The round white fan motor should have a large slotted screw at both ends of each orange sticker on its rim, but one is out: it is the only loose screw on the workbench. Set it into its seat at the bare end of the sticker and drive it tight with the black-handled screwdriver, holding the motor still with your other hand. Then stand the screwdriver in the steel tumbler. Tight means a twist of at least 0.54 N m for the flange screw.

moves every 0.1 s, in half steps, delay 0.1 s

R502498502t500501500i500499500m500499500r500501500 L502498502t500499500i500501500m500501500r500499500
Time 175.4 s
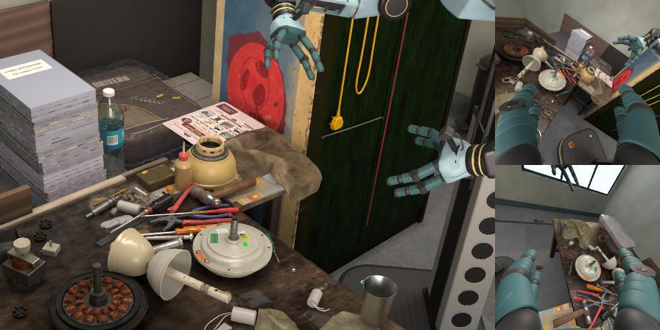C533 R540690661518550415415465461112t519434631i519566631m481566631r481434631e604669728 L593693568426540554537457583112t519566631i519434631m481434631r481566631e673662604

R502496502500502500500t500512500i500488500m500488500r500512500 L498496504498502500500t500488500i500512500m500512500r500488500
R504494504500506498500 L495494507496506500500
R505488506498510496500t500511500i500489500m500489500r500511500 L485490512490514501500t500489500i500511500m500511500r500489500
R507482505497516494500t500510499i500490499m500490499r500510499 L476486517486520502500t500489500i500511500m500511500r500489500
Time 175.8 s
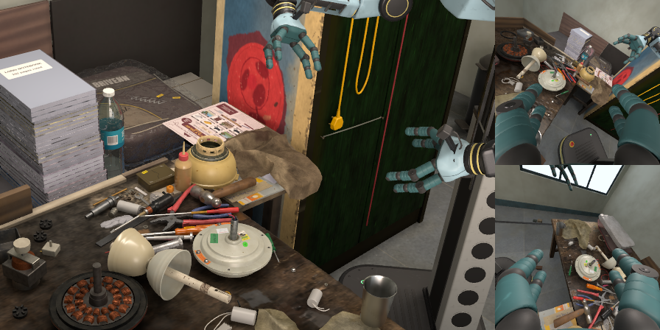C533 R540689662516550415413466464093t519446631i519555632m481555632r481445632e605669728 L592693569428541555539459582093t519554631i519445631m481445631r481555631e673662603

R507476505497522492500t500511500i500490500m500490500r500510500 L468482522482526500500t500489500i500511500m500511500r500489500
R509474505497524490500t500511500i500489500m500489500r500511500 L463478526480530500500t500489500i500511500m500511500r500489500
R509472507497526490500t500512500i500489500m500489500r500511500 L461476526480532500500t500489500i500511500m500511500r500489500
R507470507495526490500t500512500i500489500m500489500r500511500 L459476527480532502500t500489500i500511500m500511500r500489500
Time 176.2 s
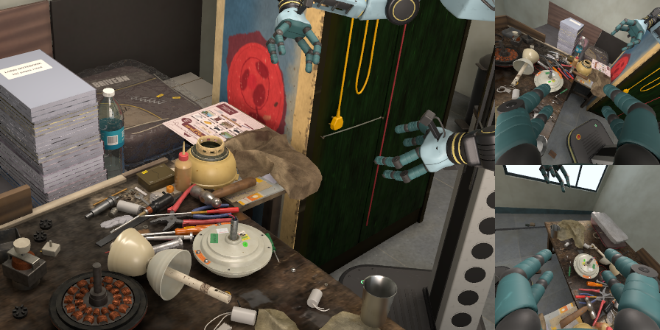C533 R541684662506548413407470477068t519459631i519543631m481543631r481457631e611672728 L585690573438548562553469578068t519541631i519457631m481457631r481543631e670661597

R507470505495526489500t500512500i500489500m500489500r500511500 L459476527480532502500t500489500i500511500m500511500r500489500
R509472505495526489500t500505500i500489500m500489500r500511500 L461476526478532502500t500488500i500511500m500511500r500489500
R509470505497526490500t500505500i500495500m500495500r500505500 L461476526478532500500t500488500i500512500m500512500r500488500
R509470507497526490500i500495500m500495500r500505500 L461476526478532500500t500487500i500512500m500512500r500488500
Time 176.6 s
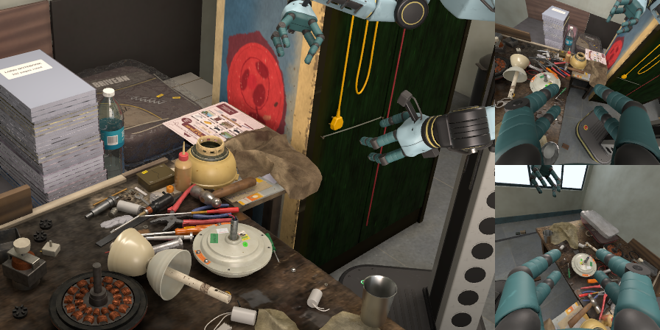C533 R541679663495546412403476493046t519469631i519532632m481532632r481468632e617674726 L578686577450556566568478570041t519527632i519469632m481469632r481531632e665661588

R509470505497526490500t500506499i500493499m500493499r500507499 L461476526478532500500t500494500i500513500m500513500r500487500
R509472505497526490500t500513497i500480495m500480495r500520495 L459476527478532502500t500495499i500506499m500506499r500494499
R509472505497526490500t500500499i500499500m500499500r500501500 L459478529478532502500i500503499m500503499r500497499
R509470505495524490500t500496501 L461476528480532502500t500493498i500508497m500508497r500492497
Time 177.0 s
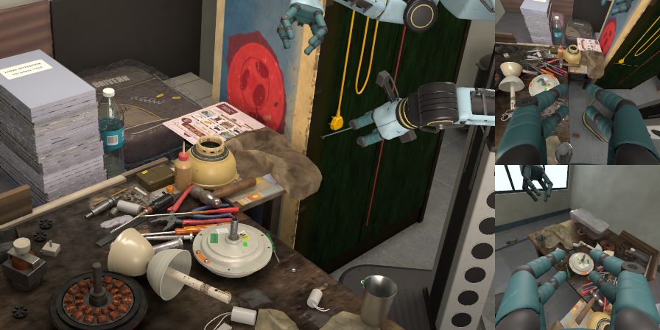C533 R542674664483546413402482510025t519479629i519520629m481520629r481480629e623675724 L571682582464565567581487557023t519519631i519479631m481479631r481521631e658659579

R509470505495526490500i500508502m500508502r500492502 L461476528480532502500t500499500i500502500m500502500r500498500
R509470505495526490500t500497501e522504502 L461476528480532502500t500494498i500512497m500512497r500488497
R509472505497526490500e521504508 L459476527478532502500t500501501i500499501m500499501r500501501
R509472505497526490500 L459476527478532500500t500502501
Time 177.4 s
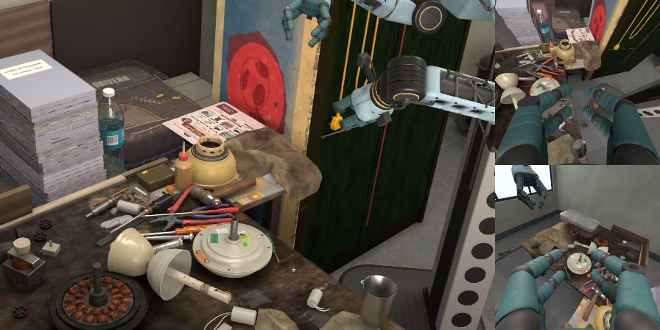C533 R543669664472545415404489526039t519472631i519527631m481527631r481473631e627676724 L563679586477573564591494541011t519514630i519487629m481487629r481513629e648656570

R509470505497526490500 L459476529478532500500
R509470505495526490500e519500490 L461476528480532502500
R509472505497524490500e513502505 L461476528480532502500t500501500
R509474505497524490500e509502507 L461476528480530502500
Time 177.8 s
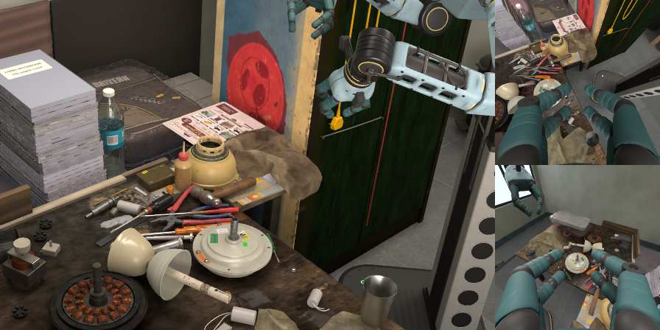C533 R544664665462546420409495541040t519472631i519527631m481527631r481473631e631676723 L556675591489581557598497522019t519517631i519483631m481483631r481517631e636651562

R507476505497520492500 L461476528480530502500
R506482503497516494500 L463478526480530502500
R504488502 L470482521484524502500
R504494502498504498500 L478486517488518501500
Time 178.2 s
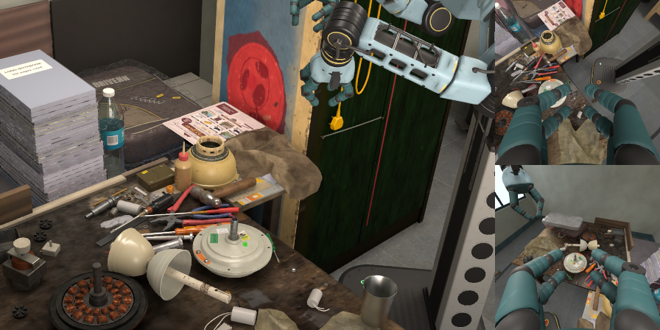C533 R544661665456547424413500550040t519472631i519527631m481527631r481473631e632676722 L549672595499588548600499504019t519518631i519483631m481483631r481517631e623643558

L487490511494510503500
L495494507496506502500
hold
hold
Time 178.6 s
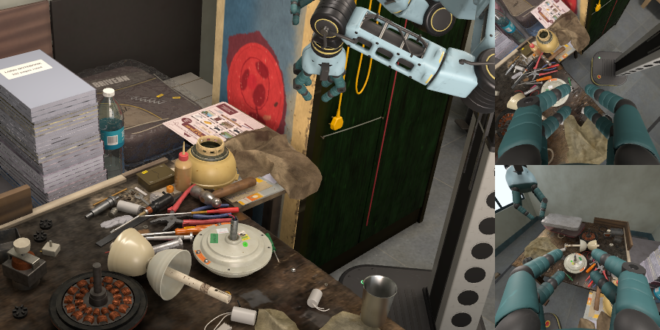C533 R545661665455546424414500551040t519472631i519527631m481527631r481473631e633676722 L547671596501589545600500499019t519518631i519483631m481483631r481517631e620642557

hold
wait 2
L504496504
R504498504 L505496506
hold
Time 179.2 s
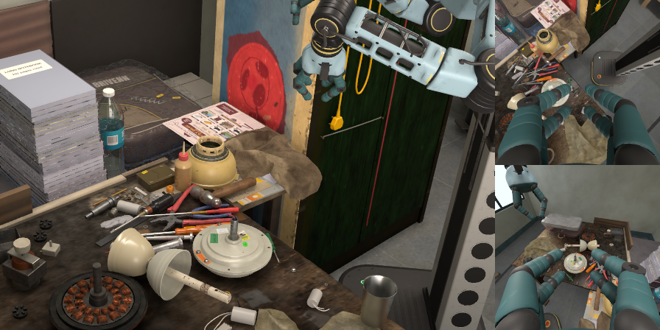C533 R545661665455547424414500551040t519472631i519527631m481527631r481473631e633676722 L547671596500589545600500499019t519518631i519483631m481483631r481517631e620642557

L504498504
hold
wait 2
R502502504 L502500502
R502506504e498506500 L502506502e500506500
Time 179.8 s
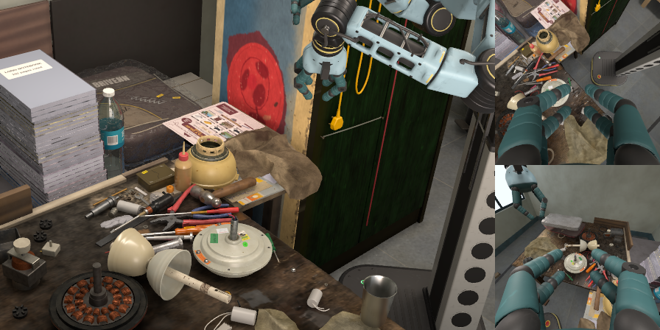C533 R545661666455547424414500550040t519472631i519527631m481527631r481473631e633676722 L548671596500589545600500499019t519518631i519483631m481483631r481517631e620642557

R502514502e498514500 L502512502e500514500
R502520502e496522498 L502520502e500524500
R502528502e496530498 L502528502e500530500
R502536502e498538498 L502536502e500538500
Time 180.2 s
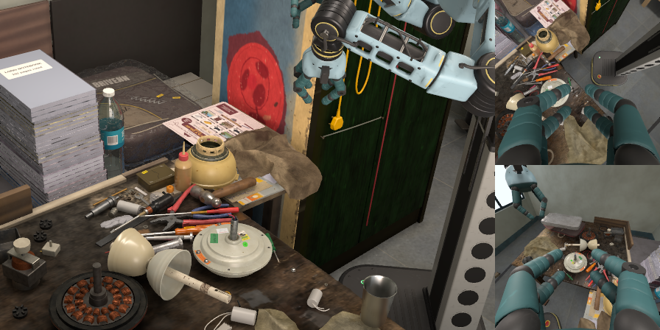C533 R545664666455547424414500550040t519472631i519527631m481527631r481473631e633679722 L548674596500589545600500499019t519518631i519483631m481483631r481517631e620645558

R502544502e498546500 L502544502e500546500
R504552502e500550500 L502550504e500552500
R504558504e502552502 L502556504e500554502
R502562504e504552502 L502560502e502554502
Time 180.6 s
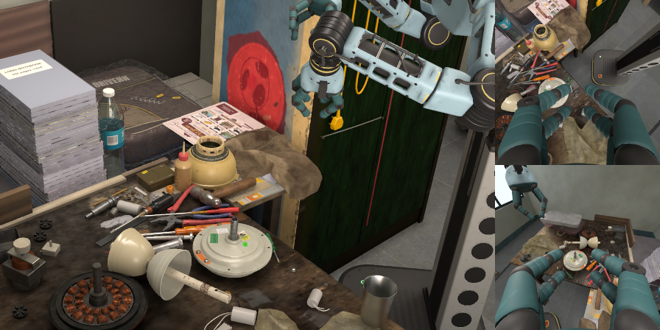C533 R545673665455547424414500550040t519472631i519527631m481527631r481473631e633688722 L547683596500589545600500499019t519518631i519483631m481483631r481517631e620654558

R502558504e502552502 L502558502e502554502
R502552502e498552500 L502552502e500552500
R502552502e498552498 L502552502e500552500
R502550502e498552498 L502550502e500552500
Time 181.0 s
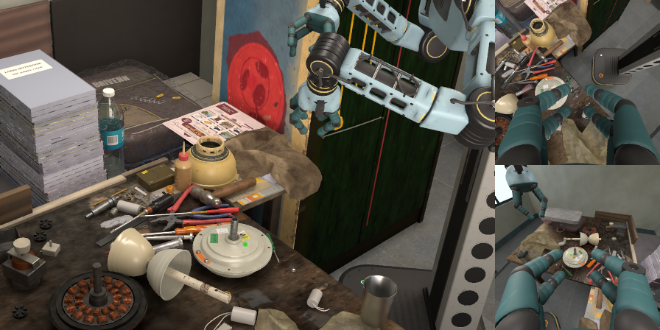C533 R545683666455547424414500550040t519472631i519527631m481527631r481473631e634697723 L547693596500589545600500499019t519518631i519483631m481483631r481517631e620663558

R502552502e498552498 L504552502e500552500
R502550502e498552500 L504550502e500554500
R502552502e498552500 L502552502e500554500
R502550502e496552500 L502550502e498552500
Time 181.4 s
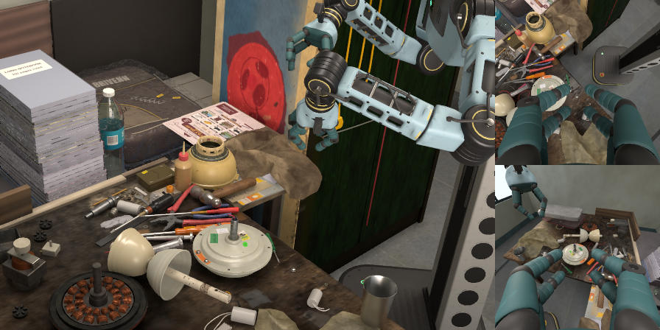C533 R545693666455546424414500550040t519472631i519527631m481527631r481473631e634706723 L548703596500589545600500499019t519518631i519483631m481483631r481517631e620673558

R502552502e498552498 L502550502e500552500
R502550502e498552498 L502548502e500552500
R502552502e498552498 L502552502e500552500
R502550502e498552500 L502550504e500552500
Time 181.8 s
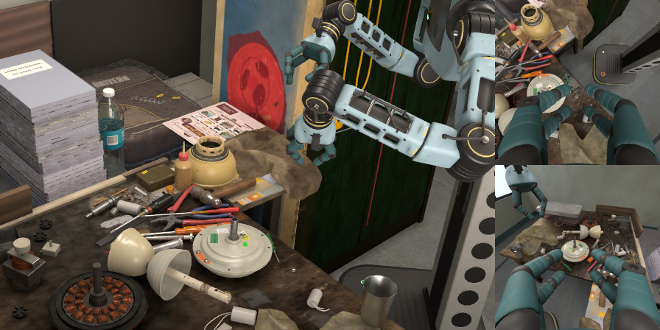C533 R545702666455547424414500550040t519472631i519527631m481527631r481473631e634715723 L548712596500589545600500499019t519518631i519483631m481483631r481517631e620682558

R502550502e498552500 L502548502e500552500
R502552502e498552500 L502550502e500552500
R502552502e498552498 L502550502e500554500
R502554502e498552500 L502554502e500554500
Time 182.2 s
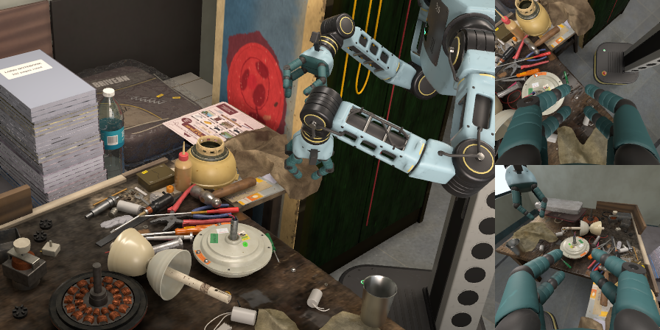C533 R545711666455547424414500550040t519472631i519527631m481527631r481473631e634725723 L548721596500589545600500499019t519518631i519483631m481483631r481517631e620691558

R502550502e498552498 L502550502e500554500
R502550502e496552498 L502550502e500552500
R502550502e498552498 L502550502e500552500
R502550502e498552500 L502550502e500552500
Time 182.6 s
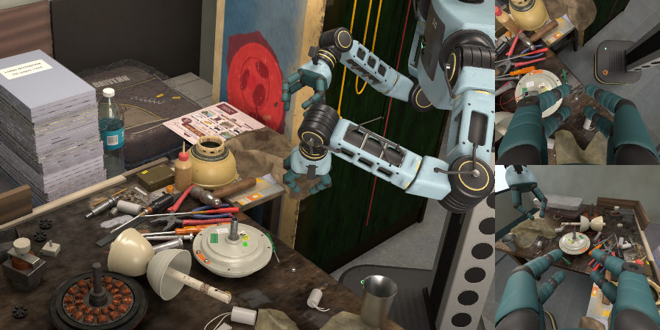C533 R545721666455547424414500550040t519472631i519527631m481527631r481473631e634734723 L548730596500589545600500499019t519518631i519483631m481483631r481517631e620700558

R502552502e498552500 L502550502e500552500
R502552502e498552500 L502552502e500554500
R502552502e498552500 L502552502e500554500
R502552502e498552500 L502552502e500554500
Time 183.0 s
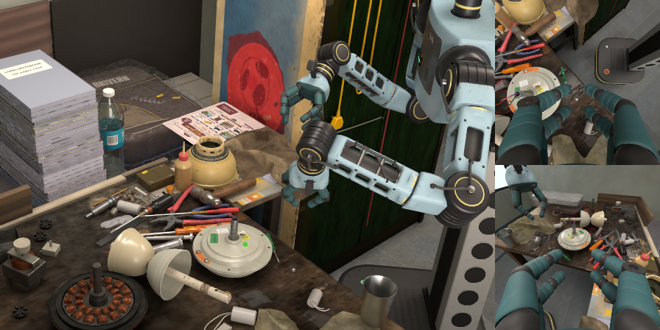C533 R545730666455547424414500550040t519472631i519527631m481527631r481473631e634743723 L548740596500589545600500499019t519518631i519483631m481483631r481517631e620710558

R502552502e498552498 L502550502e500552500
R502550502e498552498 L502550502e500552500
R502552502e498552498 L502550502e500552500
R502552502e498552500 L502552502e500554500
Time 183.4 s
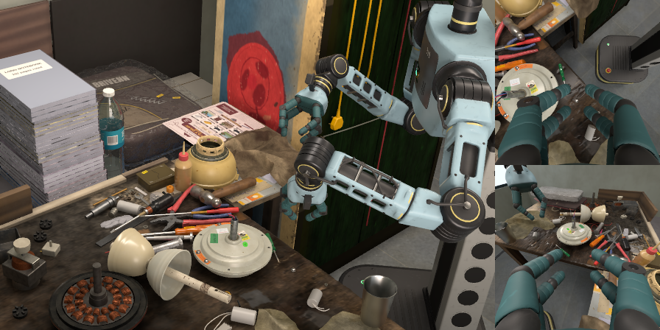C533 R545739666455547424414500550040t519472631i519527631m481527631r481473631e634753723 L548749596500589545600500499019t519518631i519483631m481483631r481517631e620719558

R502552502e498552500 L502550502e500554500
R502550502e498552500 L500550502e500552500
R502550502e498552498 L500550502e498552500
R502552502e498552498 L502552502e500552500
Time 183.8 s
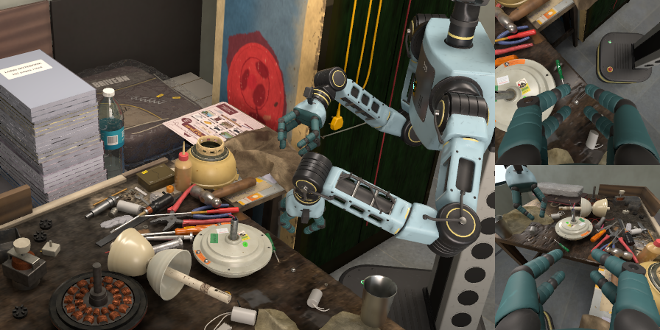C533 R545748666455547424414500550040t519472631i519527631m481527631r481473631e634762723 L548758596500589545600500499019t519518631i519483631m481483631r481517631e620728558

R500552502e498552498 L502550502e500554500
R502548502e496552498 L502546502e500552500
R502540502e492552497 L502540502e498550500
R502532502e492544497 L502532502e498542498
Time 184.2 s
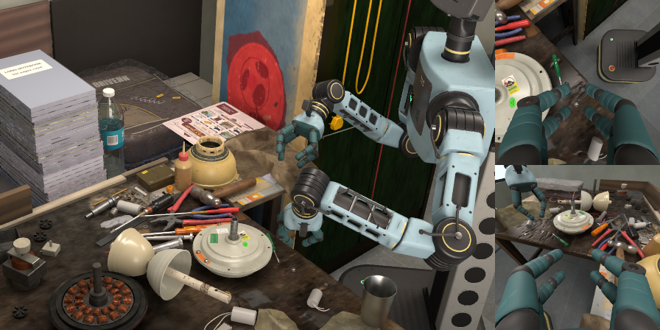C533 R545757666455547424414500551040t519472631i519527631m481527631r481473631e633771723 L548767596500589545600500499019t519518631i519483631m481483631r481517631e620737558

R502524502e494532499 L500524500e498530500
R502516502e496518498 L500516500e498518500
hold
hold
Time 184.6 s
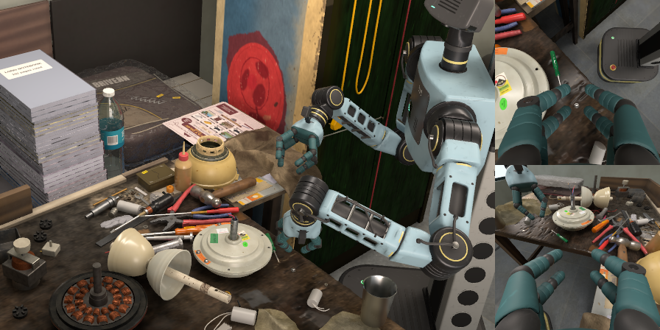C533 R545760666455547424414500550040t519472631i519527631m481527631r481473631e633776722 L548770596500589545600500499019t519518631i519483631m481483631r481517631e620742557

hold
L502508502
L502518502
L500534500
L500544500
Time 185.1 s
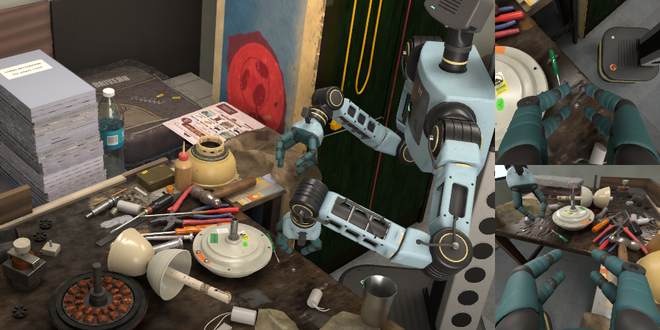C533 R545761666455547424414500550040t519472631i519527631m481527631r481473631e633776722 L548772596500589545600500499019t519518631i519483631m481483631r481517631e620742558

L500550500
L500550500500498500500
L500542500
L500534502
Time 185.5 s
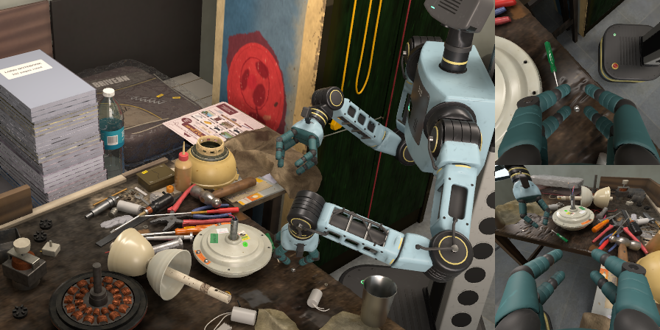C533 R545761666455547424414500550040t519472631i519527631m481527631r481473631e633776722 L547781596500589545600500500019t519518631i519482631m481482631r481518631e622745559

L502522502
L502514502
hold
hold
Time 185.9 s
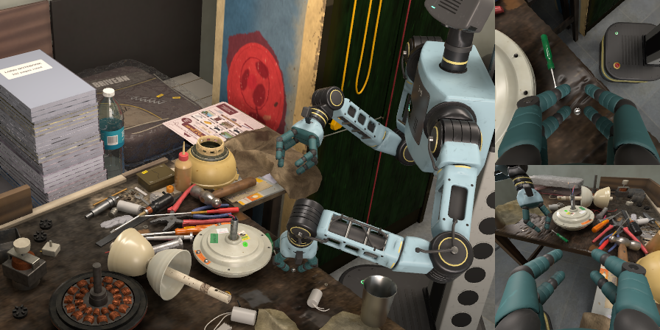C533 R545760666455546424414500551040t519472631i519527631m481527631r481473631e633776722 L547784596500589545600500500019t519518631i519483631m481482631r481517630e622745559

Lr500501501
R500500500 Lm500499501
Lr500501501
hold
L502506500
L502504500
Lr500502501
Lm500499501
hold
Lr500502501
Lm500498501
L502504500t500495500i500504500m500504501r500497501
Lr500496500
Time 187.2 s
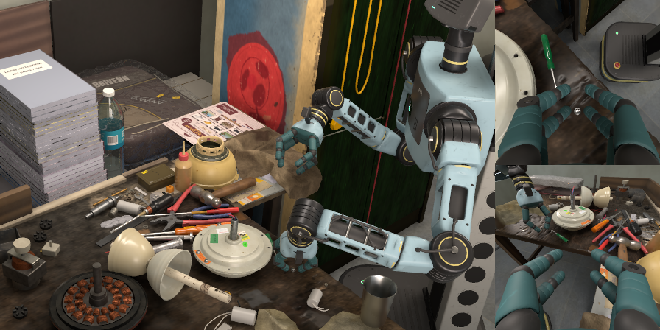C533 R545761666455546424414500550040t519472631i519527631m481527631r481473631e633776722 L547784596500589545600500500019t519518631i519483631m481483631r481517631e622745559

Lt500495500i500504500m500505500r500495500
L502504502t500495500i500504500m500507499r500494499
Lt500495500i500504500r500495500
Lt500495500i500504500r500495500
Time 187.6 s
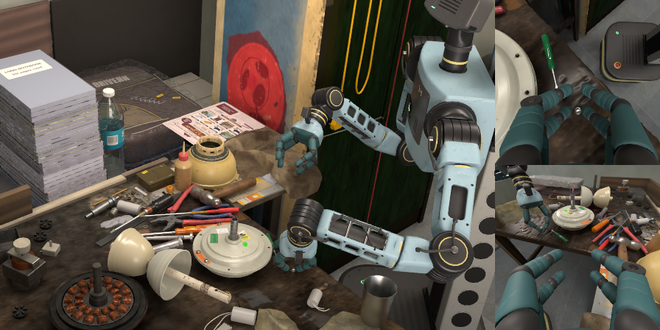C533 R545761666455546424414500551040t519472631i519527631m481527631r481473631e633776722 L547784596499589545600501500008t519511631i519487631m481485632r481513631e622745559

Lt500495500i500504500m500506499r500496500
Lt500495500i500504500m500503500r500498500
Li500504500m500501500r500501500
Lt500498500i500505500
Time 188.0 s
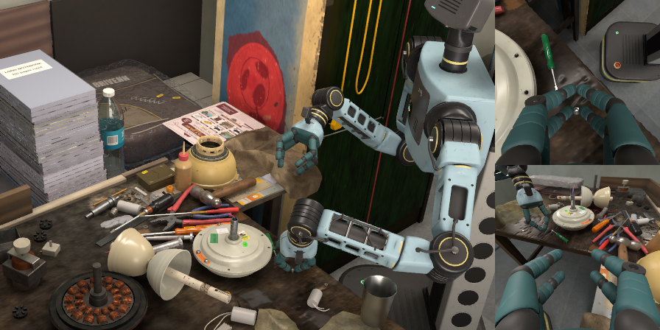C533 R545761666455546424414500550040t519472631i519527631m481527631r481473631e633776722 L547784596500589545600500500000t519505631i519491631m481486632r481510631e622745559

Lt500498499i500503499m500504499r500496499
Lt500496498i500505498m500506498r500494498
Li500505497m500507498r500493498
hold
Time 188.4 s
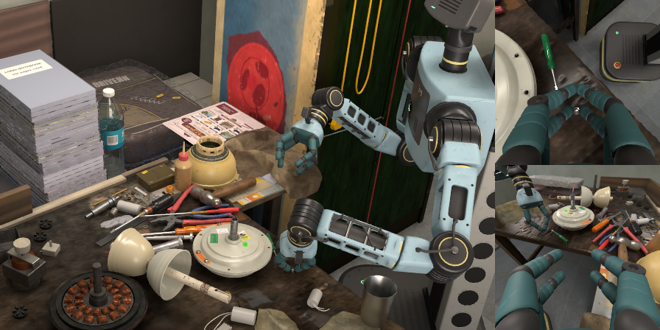C533 R545761666455546424414500550040t519472631i519527631m481527631r481473631e633776722 L547784596500589545600500500000t519505631i519492631m481487631r481510631e622745559

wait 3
Li500504498
hold
Lt500497499
hold
hold
L502500502
L502496502
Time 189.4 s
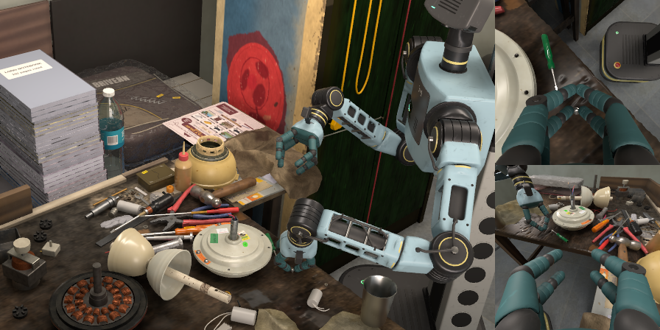C533 R545761666455546424414500550040t519472631i519527631m481527631r481473631e633776722 L547784596500589545600500500000t519504631i519492631m481487631r481509631e622745559

L502486502t500498498i500504498
L502474504
L499456512t500498499
L496444521t500498499
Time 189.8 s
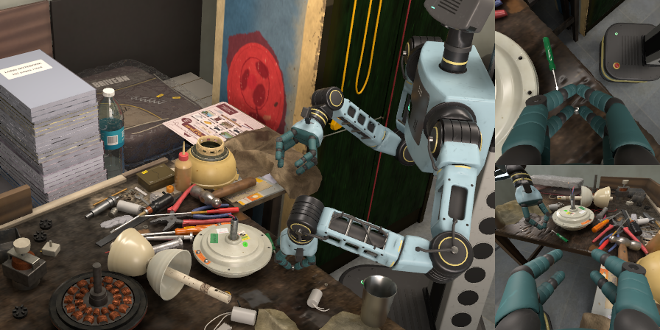C533 R545761666455547424414500550040t519472631i519527631m481527631r481473631e633776722 L547780596500589545600500500000t519505630i519492630m481487631r481510631e621745559

L484442538
L472446555
L454458575
L439468589
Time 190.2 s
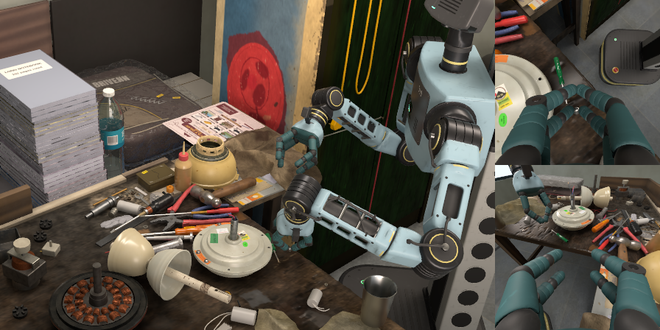C533 R545761666455547424414500551040t519472631i519527631m481527631r481473631e633776722 L542771605500589545600500500000t519505630i519492630m481487631r481510631e613744561

L425478591502500502500
L417484584
L407490569i500503499
L403498555
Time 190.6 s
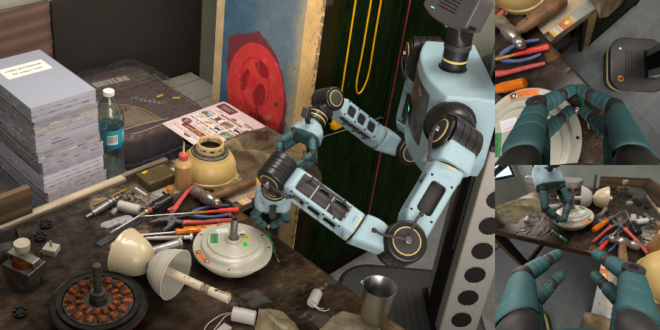C533 R545761666455547424414500551040t519472631i519527631m481527631r481473631e633776722 L528768619501589546600499500000t519505630i519492630m481487631r481510631e595746572

L412504538
L426510522
L449512510
L468510503
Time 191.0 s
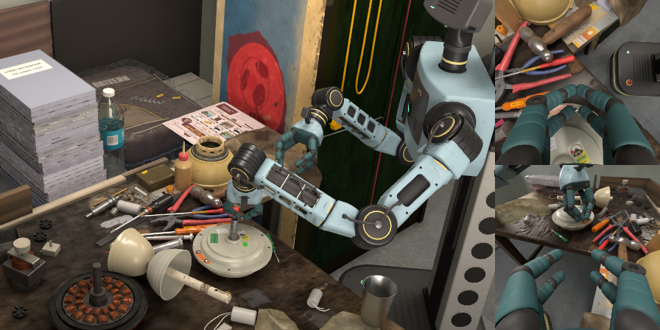C533 R545761666455547424414500551040t519472631i519527631m481527631r481473631e633776722 L513770623501589546600499499000t519505630i519492631m481487631r481510631e584743581

L484506502
hold
hold
L502500500t500498499
hold
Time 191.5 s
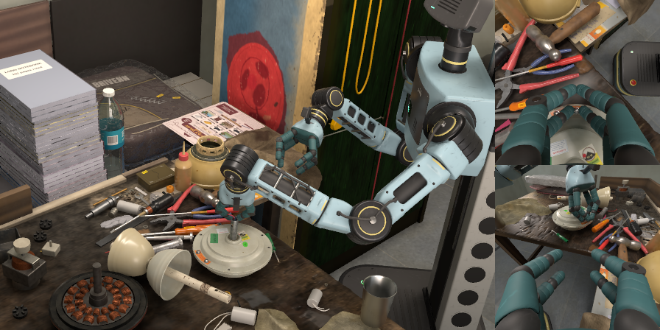C533 R545761666455547424414500551040t519472631i519527631m481527631r481473631e633776722 L511770623500589546600500500000t519505630i519492631m481487631r481510631e583743582

hold
hold
hold
L502498500
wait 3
L500502502
L498504502
